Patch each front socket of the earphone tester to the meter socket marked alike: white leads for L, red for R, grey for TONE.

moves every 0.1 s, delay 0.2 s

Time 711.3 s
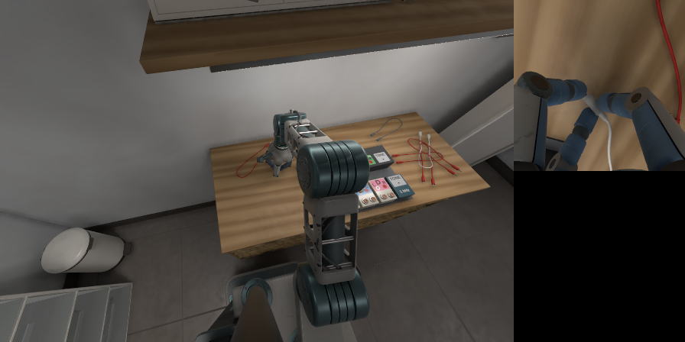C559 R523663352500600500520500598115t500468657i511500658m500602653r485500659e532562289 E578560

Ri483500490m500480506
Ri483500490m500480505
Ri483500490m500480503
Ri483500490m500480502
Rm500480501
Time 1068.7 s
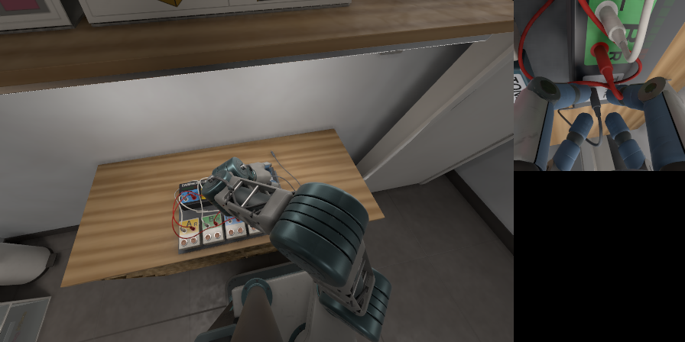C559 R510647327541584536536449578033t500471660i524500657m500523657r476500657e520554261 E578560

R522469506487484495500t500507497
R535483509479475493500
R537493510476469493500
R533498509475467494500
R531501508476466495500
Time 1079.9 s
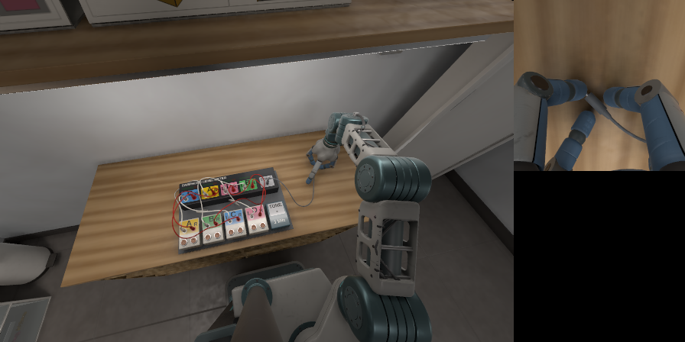C559 R571666357500600500446500416120t500468657i520500657m500607650r480500657e567574290 E578560

Ri492500498r508500499
Ri490500497r509500498
Ri489500497r509500498
Rt500498500i489500496r511500497
Ri486500494r513500494
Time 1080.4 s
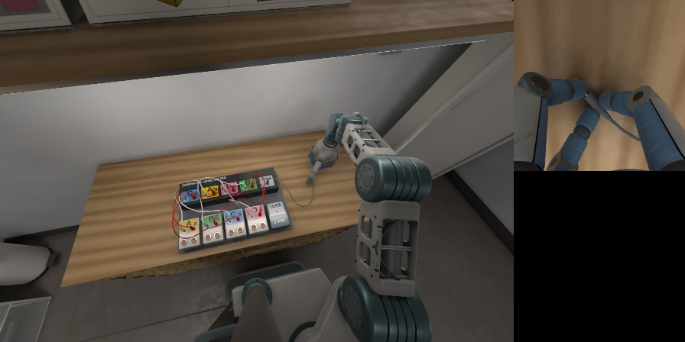C559 R572666357500600500446500416121t500467658i513500658m500607650r487500658e567574290 E578560

Rt500500499i483500491r517500491
Rt500501499
hold
hold
R499499499500504500500
R499494499500509500500
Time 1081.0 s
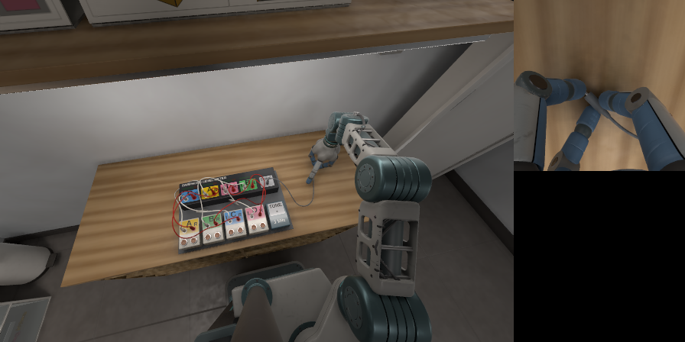C559 R572666357500600500446500416121t500467657i513500659m500607650r488500659e567574290 E578560

R500490500500516500500
R501489500500522500500
R500493500500524500500
R499497500500523500500
R500499500500514500500
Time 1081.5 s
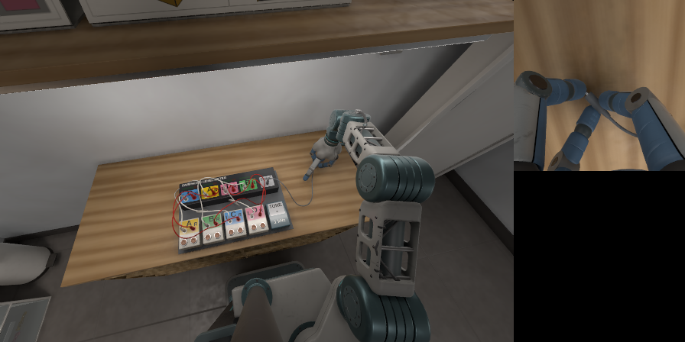C559 R572663357500600500429500429121t500467657i513500659m500607650r488500659e566572289 E578560

hold
hold
hold
Ri493500496m500493504r505500496
Ri491500494m500491504r506500495
Ri489500494m500481509r508500495
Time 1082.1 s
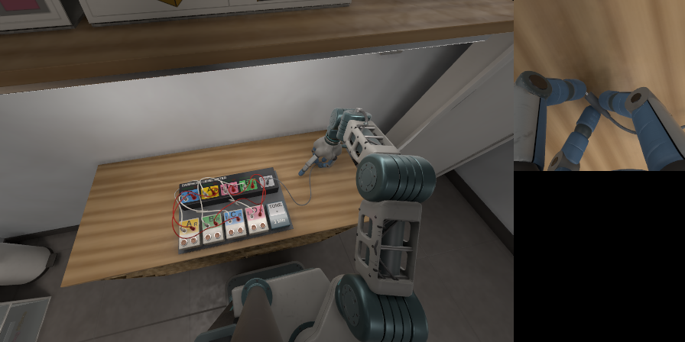C559 R571662357500600500416500446121t500467657i513500659m500607650r488500659e566572289 E578560

Ri486500492m500481508r512500493
Ri483500490m500481507r517500490
R500500500500501500500m500480505
Ri483500490m500480504
Rm500480503
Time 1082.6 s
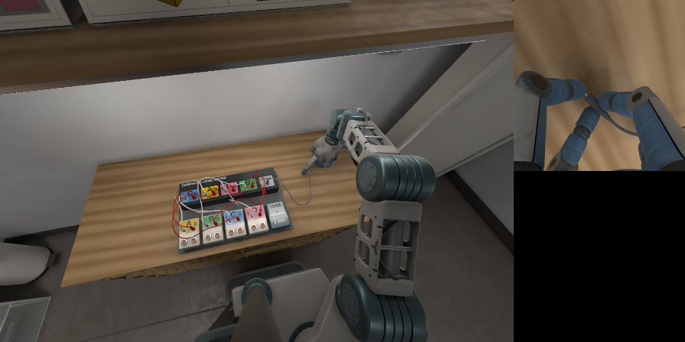C559 R571662357500600500416500445100t500467657i512500658m500586660r487500658e566572289 E578560

Rm500480502
Rm500480501
hold
hold
Ri493500497m500500498r509500497
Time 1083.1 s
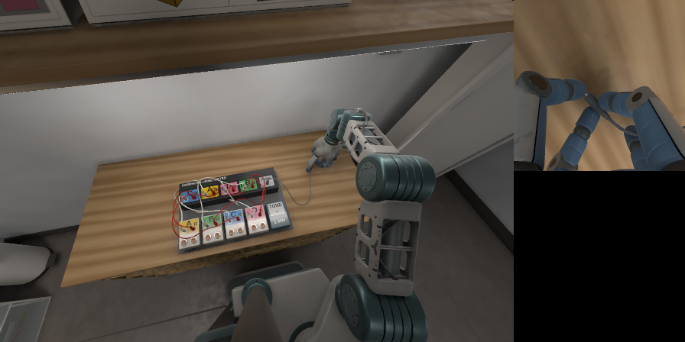C559 R571662357500600500416500446071t500467657i512500658m500557665r487500658e566572289 E578560

Ri489500494m500480497r512500495
Ri485500492
Ri483500491r515500493
Ri483500490m500484497r516500491
Ri483500490m500485496r517500490
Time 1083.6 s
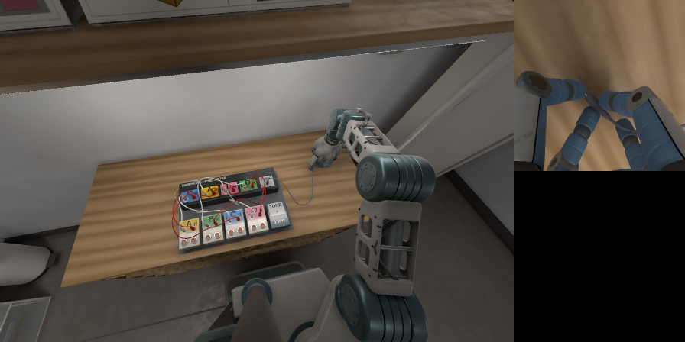C559 R571662357500600500416500446053t500467657i512500658m500539663r487500659e566572289 E578560

Rm500485496
Rm500486496
hold
hold
Ri492500496m500487496r509500495
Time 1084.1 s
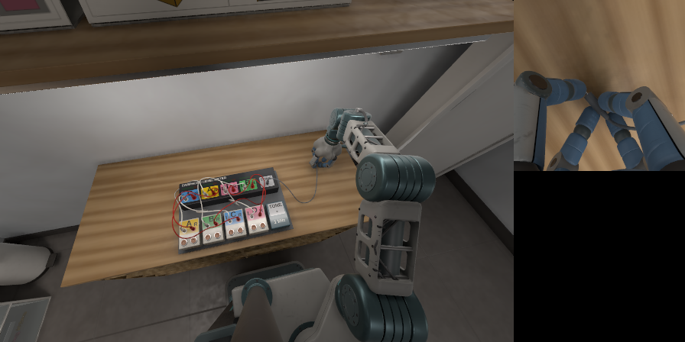C559 R571662357500600500416500446038t500467657i512500658m500523660r487500659e566572289 E578560

Ri489500494m500486495r514500492
Ri485500492r517500490
Ri483500491m500492497
Ri483500490r517500490
hold
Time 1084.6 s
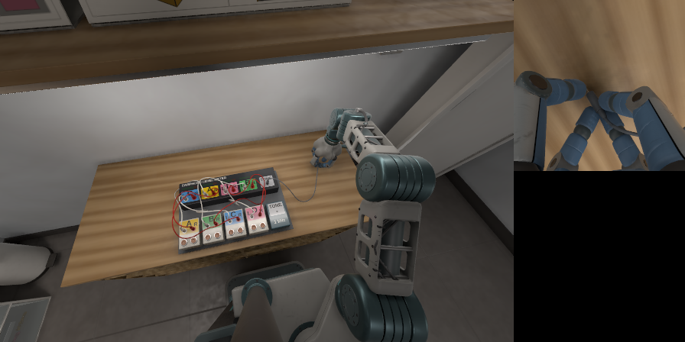C559 R571662357500600500416500446028t500467657i512500658m500514658r488500658e566572289 E578560

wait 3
Rt500512503i491500496r509500496
Ri487500494r513500494
Rt500514501i485500492r514500494
Rt500511498i483500491r515500493
Ri483500490r516500491
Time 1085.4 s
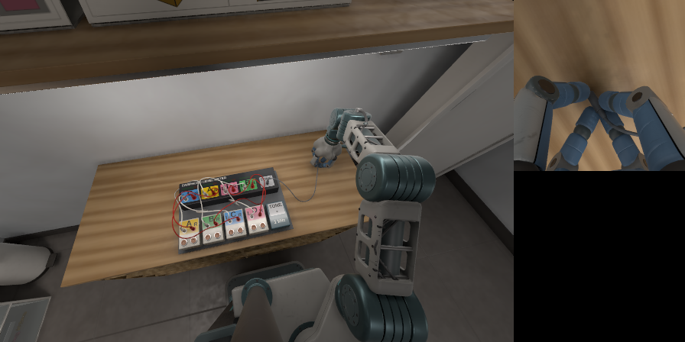C559 R571662357500600500416500446020t500475660i512500658m500514658r487500658e566572289 E578560

Rt500511496r517500490
hold
hold
Rt500505497i492500496r508500496
Rt500508496i488500494r512500494
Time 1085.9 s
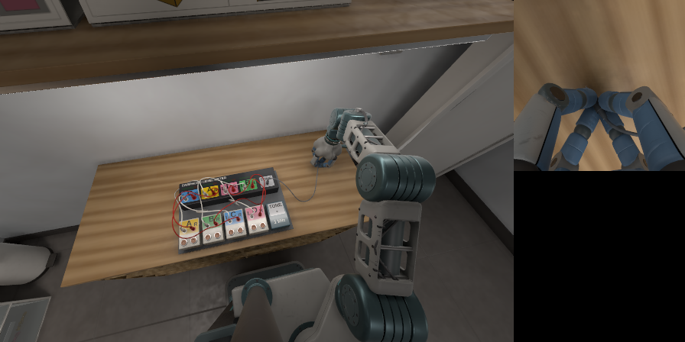C559 R571662357500600500416500446012t500483659i512500658m500514658r488500658e566572289 E578560

Rt500511494i484500492r516500491
Rt500514493i483500490r517500490
Rt500516492
Rt500512494i481500490m500481490r519500490
Rt500523486i466500476m500466476r534500476
Rt500531477i455500460m500455461r545500460
hold
Rt500529479m500457462
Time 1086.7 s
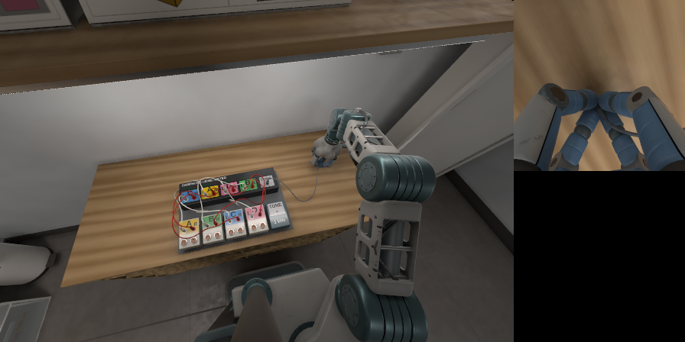C559 R571662357500600500416501446009t500485658i512500658m500513658r488500658e566572289 E578560

Rt500528481i456500461
R500501499
R500498499
R500493499
R500488500
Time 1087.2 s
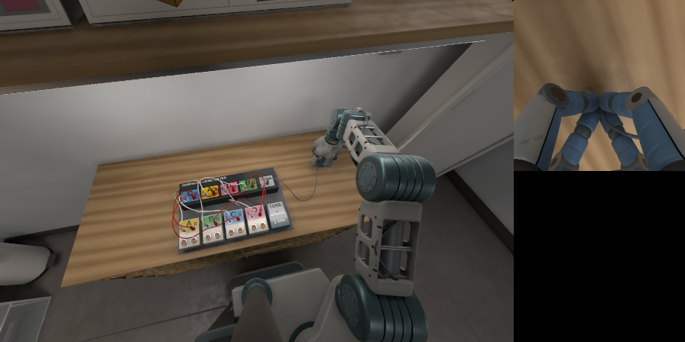C559 R571662357501600501416501446006t500488656i511500658m500512657r489500658e566572289 E578560

R500484500
R500483500
R500483500
R500484500
R500488500
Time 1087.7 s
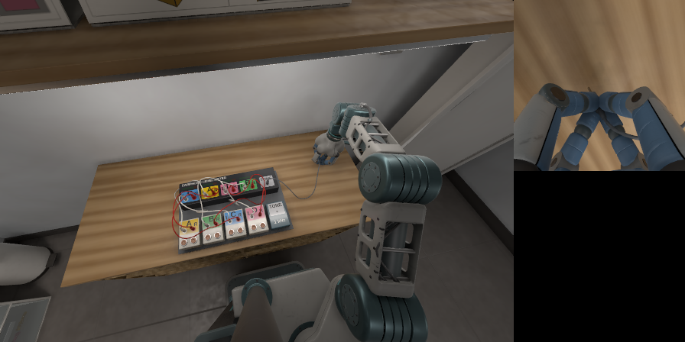C559 R571656357500600500416500446005t500488656i511500658m500512657r489500658e566569288 E578560

R500494500
hold
hold
hold
R499497491500502501500
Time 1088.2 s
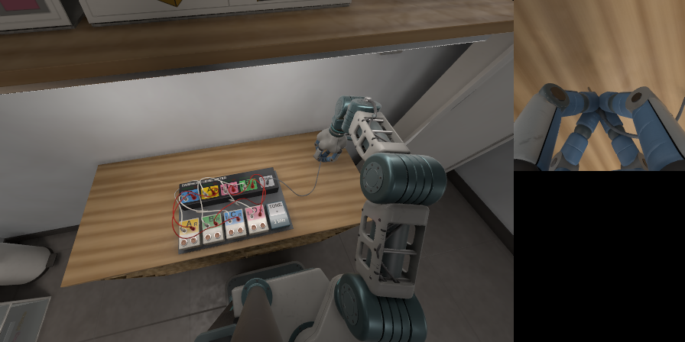C559 R571651357500600500416500446005t500488656i511500658m500512657r489500658e566568287 E578560

R499493480501505502500
R499488469503509503500
R498486461503513504500
R497485456503516506500
R497484453504519507500
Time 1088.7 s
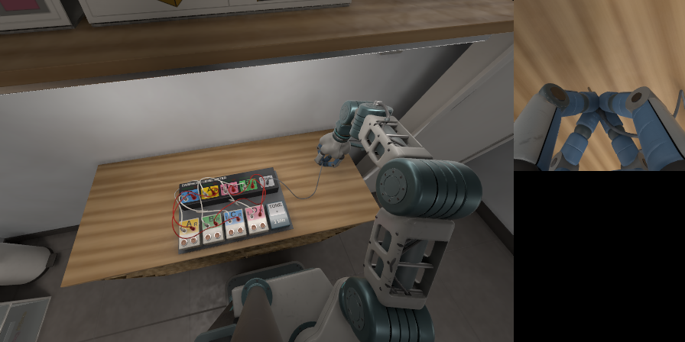C559 R571647348498600503411499454005t500488656i511500658m500512657r489500658e568561280 E578560

R497483452504521509500
R495483453504523510500
R490484455503524511500
R482484458502524512500
R472485465501524512500
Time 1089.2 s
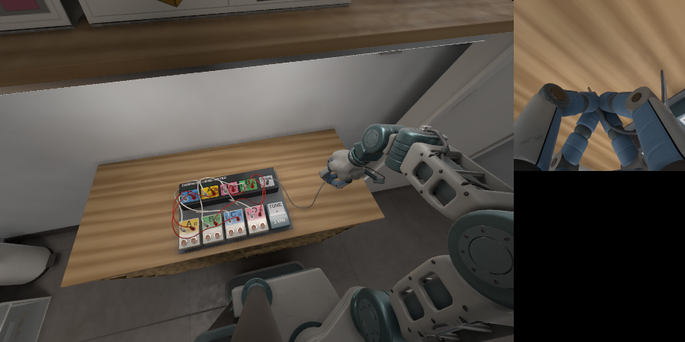C559 R568639324487598514401488489005t500488656i511500658m500512657r489500658e572547252 E578560

R464486473501525513500
R458488479501524514500
R455490482500523514500
R454492484499521514500
R454494485499520514500
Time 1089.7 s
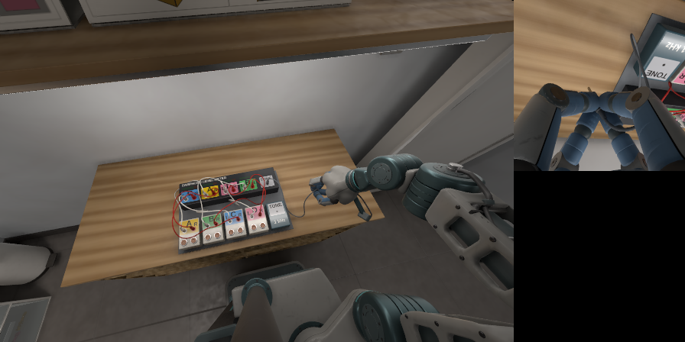C559 R551632309474593527411466531005t500488656i511500658m500512657r489500658e571542229 E578560

R455497484499519513500e502502480
R456502484499517512500e509502487
R461514486499514511500e509500500
R470526489499511510500e504498513
R483531494499506506500e499497521
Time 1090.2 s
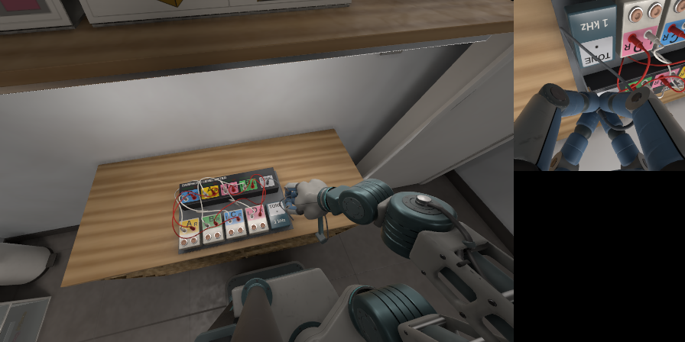C559 R527631301464586536436449558005t500488656i511500658m500512657r489500658e571542217 E578560

R495531497e495498523
R501525499e494500520
R501519500500500500500e496501515
R500510500
hold
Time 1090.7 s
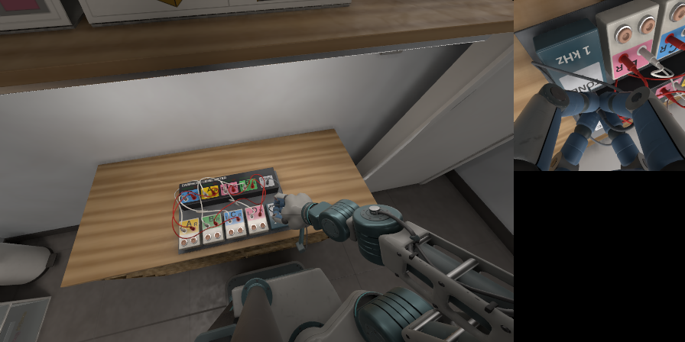C559 R520645299461584538445446563005t500488656i511500658m500512657r489500658e570542226 E578560

hold
hold
R501502500
R500505501500500499500
R500506501
R500505500
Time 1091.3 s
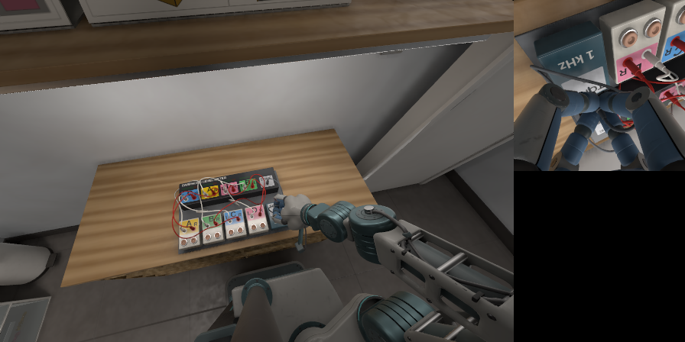C559 R520647299462584538445446563005t500488656i511500658m500512657r489500658e570542229 E578560

R501504500
R500503500
R500503500
R500502500e502503500
R500502500
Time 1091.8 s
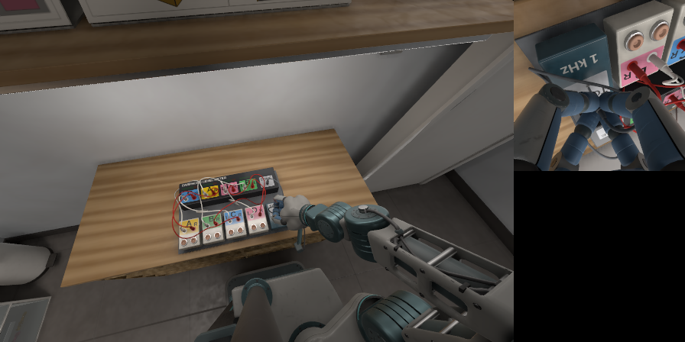C559 R520650299462584538444446563005t500488656i511500658m500512657r489500658e569542231 E578560

R500502499
R499503500
R500503500
R500503500
R500503500
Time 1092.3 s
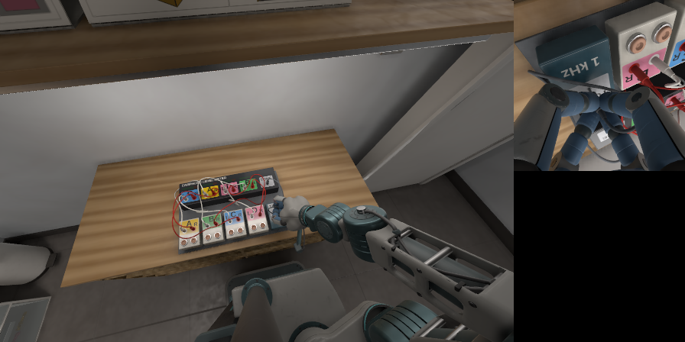C559 R520651299462584538444446563005t500488656i511500658m500512657r489500658e569543232 E578560

Re501503500
R500500500
hold
hold
hold
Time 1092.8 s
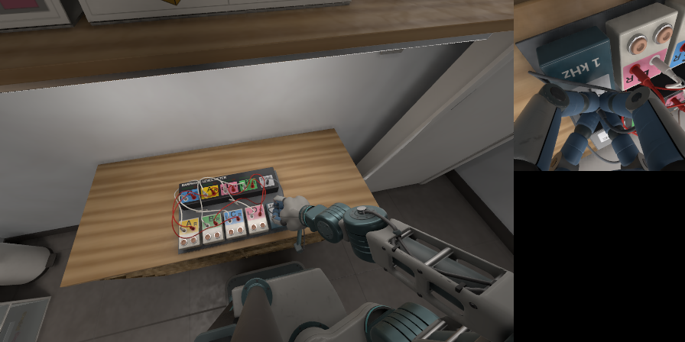C559 R520651299462584538444446563005t500488656i511500658m500512657r489500658e569543231 E578560

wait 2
R500501500
R500503500
R500505500
R500507500
R500508501
R500508500
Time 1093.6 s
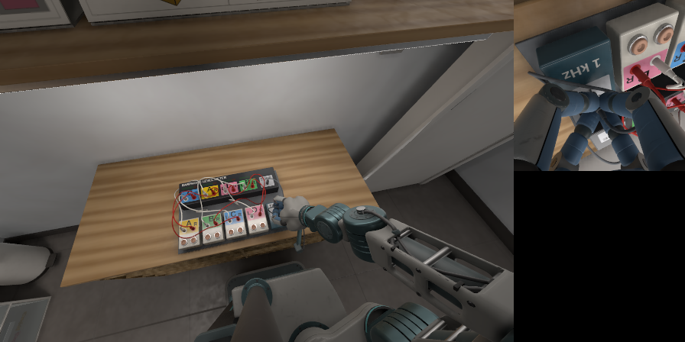C559 R520652299462584538444446563005t500488656i511500658m500512657r489500658e569543232 E578560

R500510500
R500511500
R500511500
hold
R500506500
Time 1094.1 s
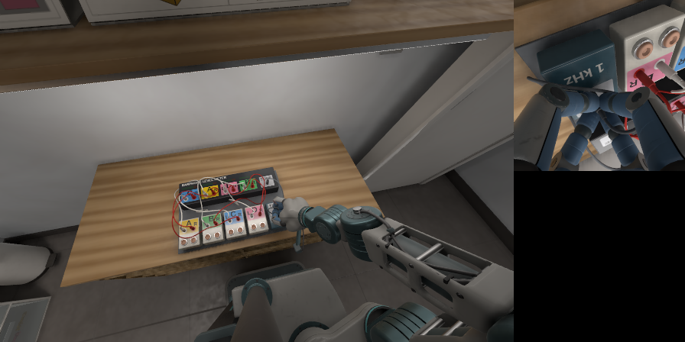C559 R520654299462584539444446563006t500488655i511500658m500512657r489500658e568544234 E578560

R500504500
R500501500
R500500500
R500499500
hold
hold
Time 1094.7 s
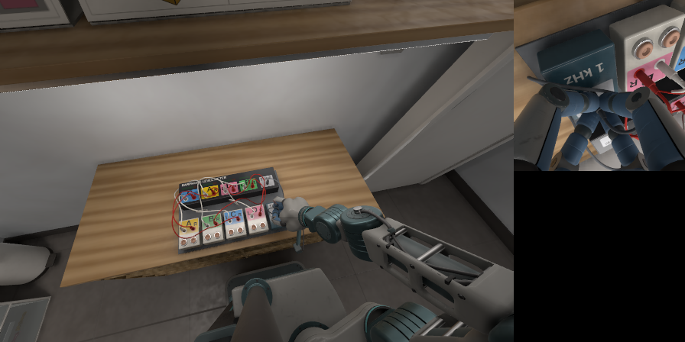C559 R520653299462584538444446563005t500488655i511500658m500512657r489500658e568544233 E578560

R500499500500500500500t500527481i457500462m500458464r543500462
Rt500518489i469500476m500470477r531500476
Rt500501497i493500492m500493493r507500492
Rt500490502i510500499m500510500r490500499
Rt500489502i513500500m500512500r487500500
Rt500489503i513500501m500513501r487500501
Rt500495501i507500501m500507501r493500501
Rt500499500i502500500m500502500r498500500
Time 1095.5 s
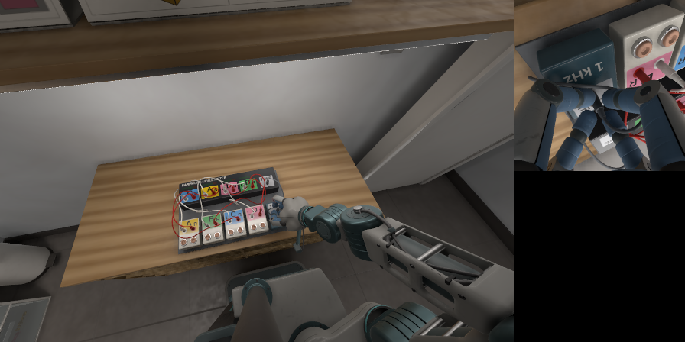C559 R520653299462584538444446563023t500478657i520500657m500520657r480500657e568544233 E578560

Rt500502499i498500499m500498499r502500499
Rt500508497i489500496m500490496r511500496
Rt500513494i481500491m500481491r519500491
Rt500515492i478500488m500478488r523500488
R500497500t500494503i508500504m500507504r493500504
R500487500t500489505i513500506m500511505r487500506
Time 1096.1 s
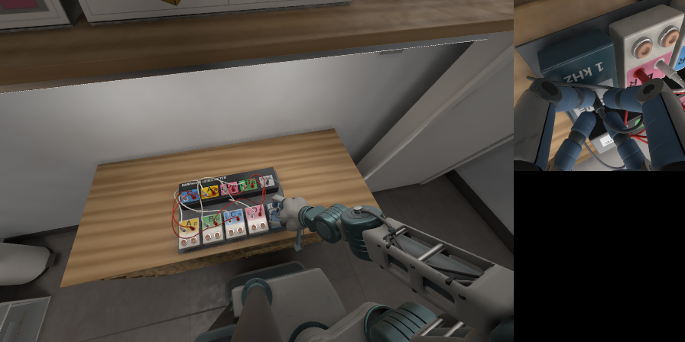C559 R520653299462584538444446563015t500482655i516500654m500517654r484500654e568544233 E578560

R500475499t500488506i515500507m500513506r485500507
R501462497t500495502i507500503m500506503r493500503
R501454496499500499500t500499500i501500500m500501500r499500500
R501454493494500495500t500502499
R501460491491500491500
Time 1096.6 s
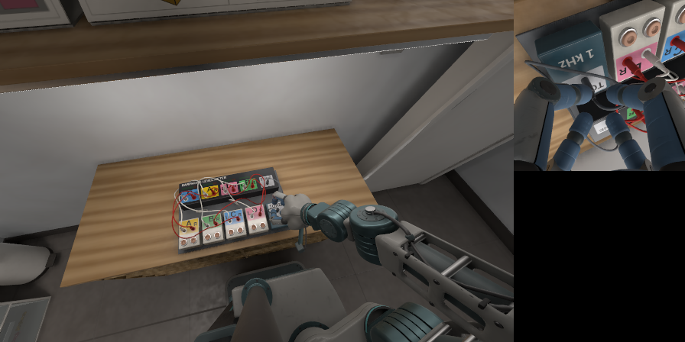C559 R520644299462584538444446563031t500475658i525500658m500525658r475500658e572542225 E578560

R501469492491500491500m500499500
R501478494494500494500
R500489497497500497500
R500497499
hold
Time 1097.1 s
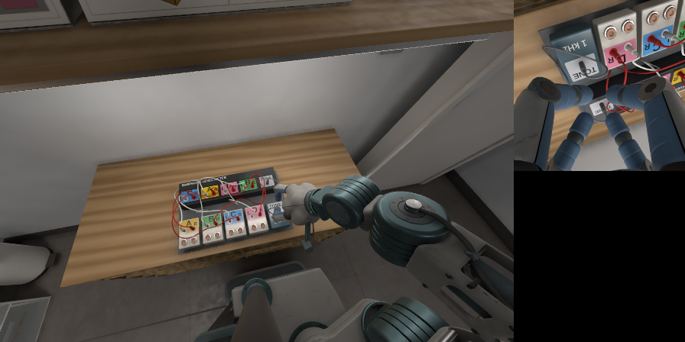C559 R521625295472592528439460569028t500477657i524500657m500524657r476500657e575542218 E578560

hold
R511499498499500499500t500493500i507500500m500508500r493500500
R523498496498500498500t500481500i519500500m500519500r481500500
R538497494496500497500t500470500i530500500m500530500r470500500
R548495493494500495500t500464500i537500500m500537500r463500500
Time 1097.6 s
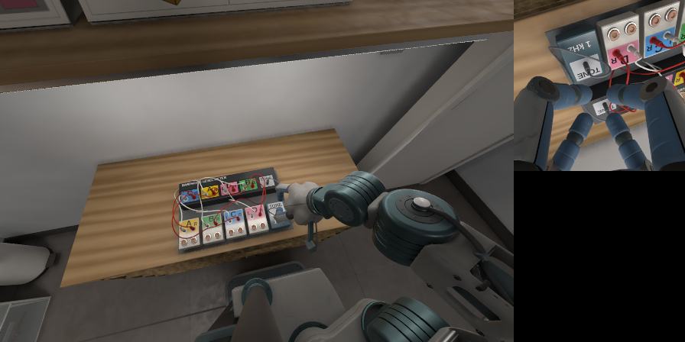C559 R525624294474593527439463570034t500473657i527500657m500527658r474500657e576542217 E578560

R555494492493500493500t500462500i539500500m500540500r460500500
R557495491492500492500t500462499i540500499m500540499r460500499
R558495491491500491500t500473500i529500500m500529500r471500500
R559495491490500490500i519500499m500519499r481500499
R558495491491500491500t500494500i509500499r491500499
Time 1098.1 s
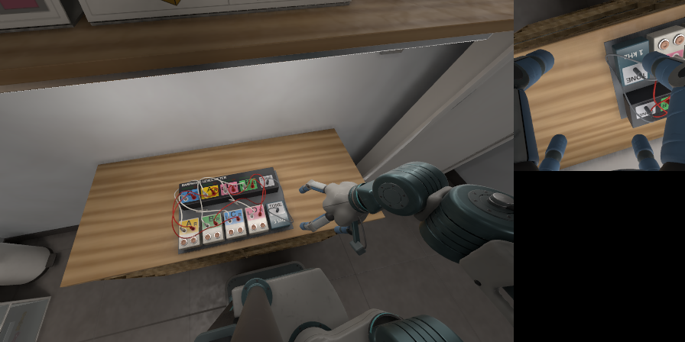C559 R551621289484597516435477573144t500417658i580500659m500580659r420500659e577542211 E578560

R556495491492500492500
R550496492493500493500
R542496494495500494500
R531497496497500496500
R522498497498501497500
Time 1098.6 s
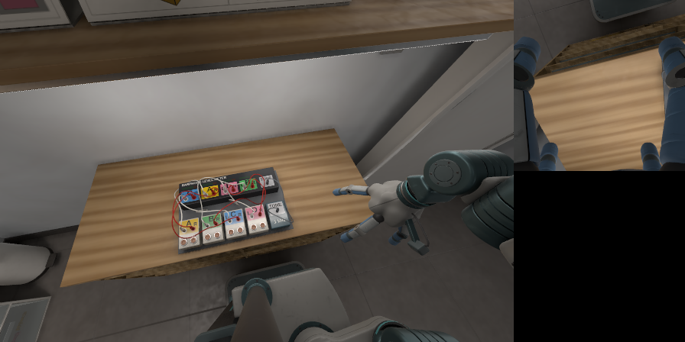C559 R580619284497600502433496574160t500407658i593500657m500593658r407500657e578542212 E578560

R512499498
hold
hold
hold
hold
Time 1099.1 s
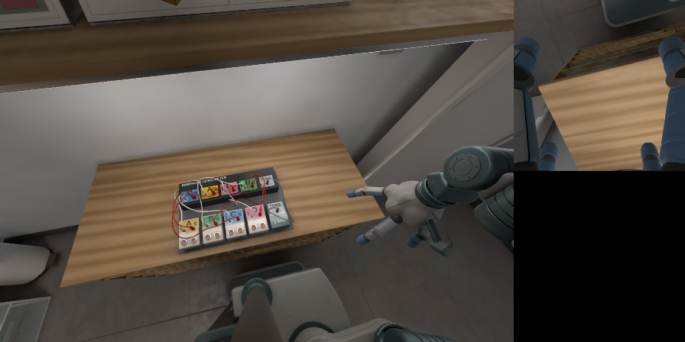C559 R588618283500600500434500575160t500407658i594500657m500593658r407500657e578542213 E578560

hold
hold
hold
hold
hold
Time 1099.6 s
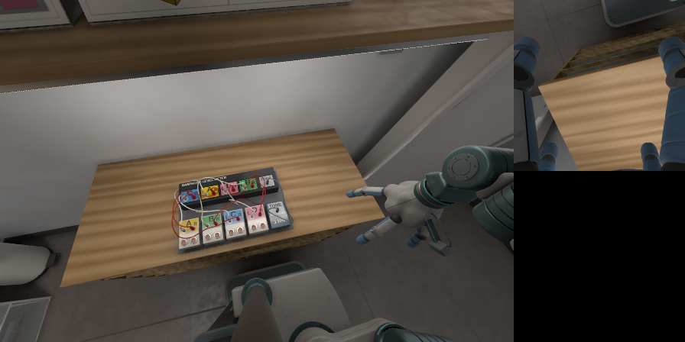C559 R588618283500600500434500575160t500407658i594500657m500593658r407500657e578542213 E578560

hold
hold
hold
hold
hold
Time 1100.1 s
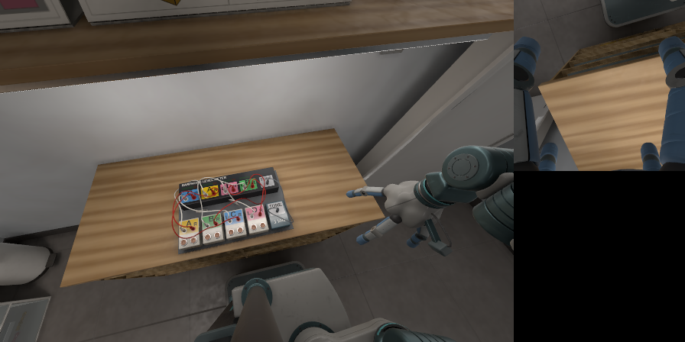C559 R588618283500600500434500575160t500407658i594500657m500593658r407500657e578542213 E578560

done
